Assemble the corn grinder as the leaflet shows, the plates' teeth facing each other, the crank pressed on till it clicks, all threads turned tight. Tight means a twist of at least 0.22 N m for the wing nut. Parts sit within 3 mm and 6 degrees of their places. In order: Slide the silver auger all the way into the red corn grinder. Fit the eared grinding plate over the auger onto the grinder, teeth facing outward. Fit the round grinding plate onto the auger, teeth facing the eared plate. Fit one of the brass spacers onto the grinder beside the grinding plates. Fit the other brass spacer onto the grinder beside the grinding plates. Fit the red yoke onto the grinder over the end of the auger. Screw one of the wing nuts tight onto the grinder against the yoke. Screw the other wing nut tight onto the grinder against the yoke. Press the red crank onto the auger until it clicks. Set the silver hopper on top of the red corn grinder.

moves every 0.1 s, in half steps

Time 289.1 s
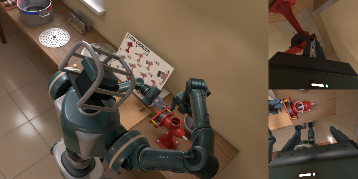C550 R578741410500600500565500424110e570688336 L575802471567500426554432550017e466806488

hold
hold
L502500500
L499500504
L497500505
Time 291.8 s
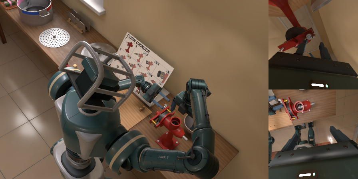C550 R578741410500600500565500424110e570688336 L575796471567499426557436552044e466804490

L511540508498500502500
L525548521498500502500
L528536524498500502500
L524512523
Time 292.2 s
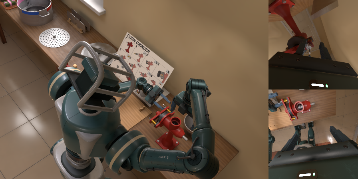C550 R578741410500600500565500424110e570688336 L579804475567499426558438553045e471803489

L524490523
L524478523498498502500
L519472517
L507472507498500502500
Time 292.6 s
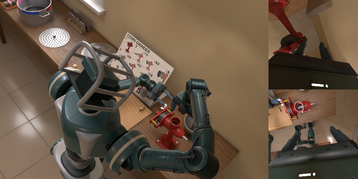C550 R578741410500600500565500424110e570688336 L583799478567499426558439554045e476800491

L489462492498500502500
L477454479498500502500
L474466478
L479486479498500500500
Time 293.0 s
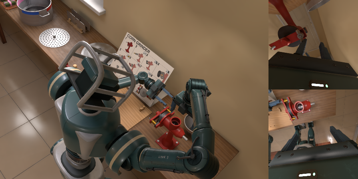C550 R578741410500600500565500424110e570688336 L579792475567499426559441555045e472801492

L479510479496500503500
L476522477
L481528483498502502500
L493528491498502502500
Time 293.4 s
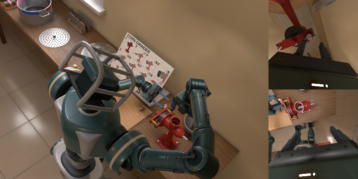C550 R578741410500600500565500424110e570688336 L575796471567499426560443556044e467804490

L509540507498500502500
L523550519498500502500
L526538522
L523514521498500502500
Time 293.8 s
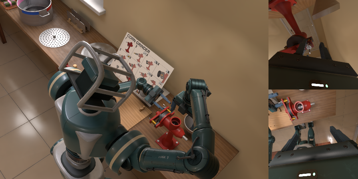C550 R578741410500600500565500424110e570688336 L579804474567499426561444556045e471804489

L524492523
L526480524
L519474519498498502500
L507472509e502488516
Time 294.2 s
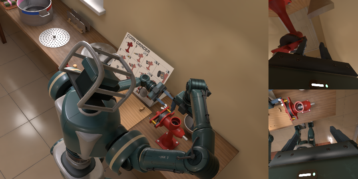C550 R578741410500600500565500424110e570688336 L584800478567499426562446557045e477800490

L491462493498500502500
L479452481
L477464479498500502500
L481482481
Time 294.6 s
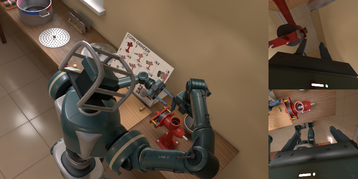C550 R578741410500600500565500424110e570688336 L580792475568499426562447558045e472800493

L490498489
L495500497498500500500
hold
hold
hold
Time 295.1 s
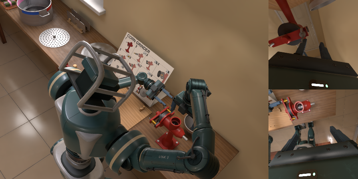C550 R578741410500600500565500424110e570688336 L579792474568499426562448558045e470801493

L488512488
L476522477498502502500
L481528481
L493528491498500502500
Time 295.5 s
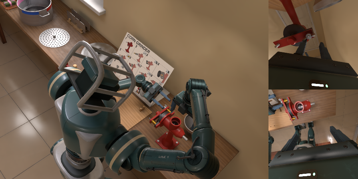C550 R578741410500600500565500424110e570688336 L576795472567499426563449558044e467804491

L507540505498500502500
L518552515
L523540521498500502500
L521518521
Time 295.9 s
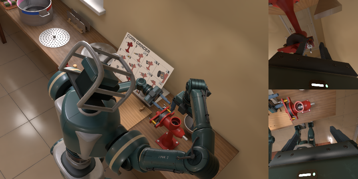C550 R578741410500600500565500424110e570688336 L579804474567499426564451559045e471803489

L524494523500500502500
L528482526
L521476521498498502500
L511474508
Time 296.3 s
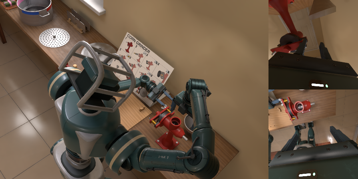C550 R578741410500600500565500424110e570688336 L584801478567499426564452559045e476799491

L493462495498500502500
L481448483
L479460481498500502500
L479484481496500503500
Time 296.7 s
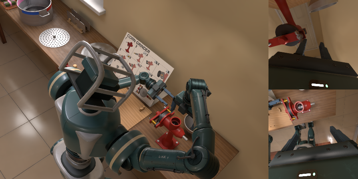C550 R578741410500600500565500424110e570688336 L581793476568499426565453560045e473800493

L477506479
L474516476498502502500
L479522479498502502500
L488526488
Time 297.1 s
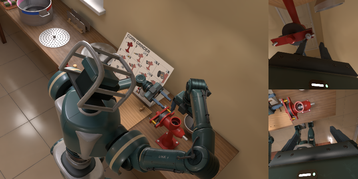C550 R578741410500600500565500424110e570688336 L576795472568499426566455561044e467804491

L502534502
L511538508496500503500
L504526501488500514500e503500504
L493510491479500525500
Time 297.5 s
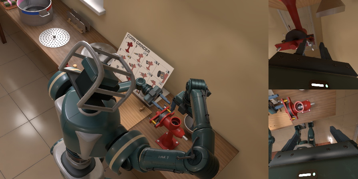C550 R578741410500600500565500424110e570688336 L577802472567499426568461562045e468804490

L490498489467500537500
L495498495460500544500
L498500500474500530500
hold
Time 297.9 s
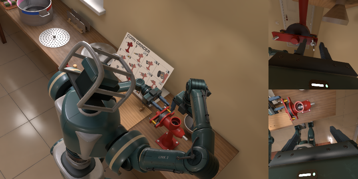C550 R578741410500600500565500424110e570688336 L576802470567499426574495567045e466804491

hold
L502500500500500500460
L502500500500500500460
L500500500500500500460
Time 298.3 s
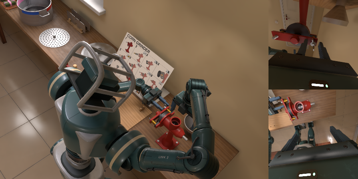C550 R578741410500600500565500424110e570688336 L576802470567499426574495567033e466804491

L500500500500500500467
hold
hold
hold
hold
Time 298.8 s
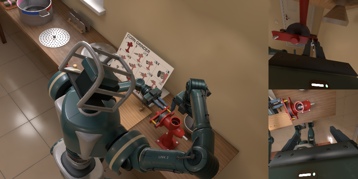C550 R578741410500600500565500424110e570688336 L576802470567499426574496567017e466804491

L500500500524500472500
L500500500550500442500
L500500500561500432500
L500500500561500432500
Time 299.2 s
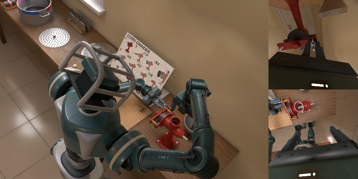C550 R578741410500600500565500424110e570688336 L576802470567499426565453560017e467805489

L500500500560500430500
L500498500557500435500
L500498502535500460500
L500498502514500486500
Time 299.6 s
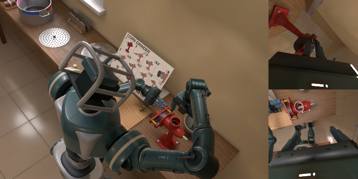C550 R578741410500600500565500424110e570689336 L576802470567499426536413534017e468806486

hold
hold
L500498502529498465500
L500498502555498435500e501502494
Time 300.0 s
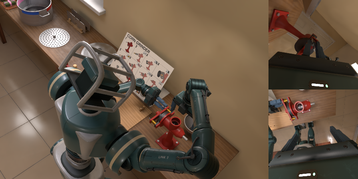C550 R578741410500600500565500424110e570688336 L576802470567499426526407525017e468807486

L500498500541500451500
hold
L500498500503500495500
hold
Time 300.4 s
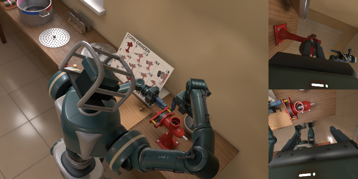C550 R578741410500600500565500424110e570688336 L576802470567499426506400507017e468807486

hold
L500498500531500465500
L502498500555500437500
L502498500541500451500
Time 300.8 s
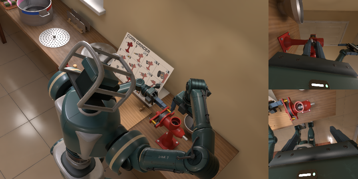C550 R578741410500600500565500424110e570688336 L576802470567499426480404483017e468807484

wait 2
L500498500501498496500
hold
L500498500502500498500
hold
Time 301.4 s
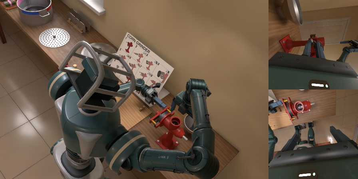C550 R578741410500600500565500424110e570688336 L576802470567499426477405480017e468807484

hold
L500498500531500463500
L500498500557500435500
L500498500543498449500
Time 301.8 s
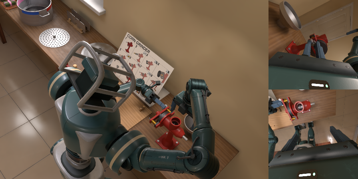C550 R578741410500600500565500424110e570688336 L576802470567499426453422459017e469808483

L500498500517498479500
hold
hold
L502498500503500495529
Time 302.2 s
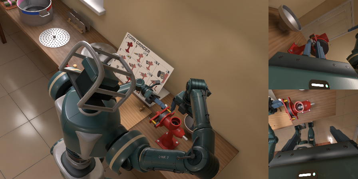C550 R578741410500600500565500424110e570688336 L576802470567499426451424457018e469808482

hold
L500502500
hold
hold
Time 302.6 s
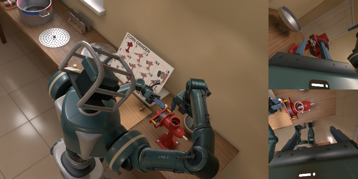C550 R578741410500600500565500424110e570688336 L576802471567498426450426456046e469808482

hold
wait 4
L483500519
L469500533495500505500
L476500526474500530500
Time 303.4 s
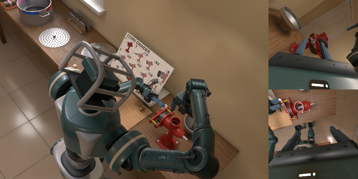C550 R578741410500600500565500424110e570688336 L573802474567498426451424457046e467808484

L493500509450500556500
L500500500438500570500
L500500500436500572500e492494517
L500500502436500572500
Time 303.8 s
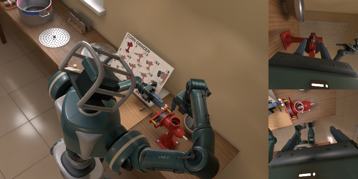C550 R578741410500600500565500424110e570688336 L572802475568499426493400495046e465807487

L494502503442500569486
L468510519473496552500
L439516537505496536500
L422520548523496529500
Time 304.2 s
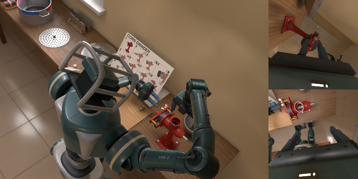C550 R578741410500600500565500424110e570688336 L565804479568510428532407517032e457805493

L420518548526498528500
L422516546524498529500
L422516548524498527500
L422516550526498526500
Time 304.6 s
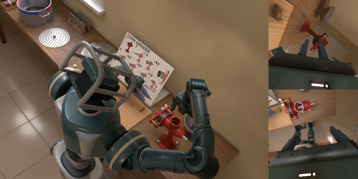C550 R578741410500600500565500424110e570688336 L548807490565538434551414501032e441799503

L421514550526498528500
L421514550524496529500
L421514550524496527500
L419514551524498529500
